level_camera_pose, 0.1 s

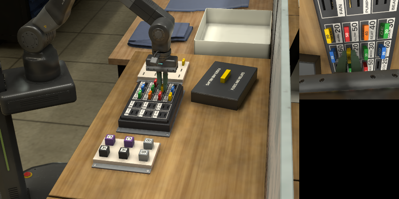R 14 888 1640, 0 100 0, -97 0 23, 8. Base. Camera 963, -2 50 87, 100 4 0
R504722660500600500403500523008 B500500500

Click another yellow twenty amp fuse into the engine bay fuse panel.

R504725660500600500403500523000
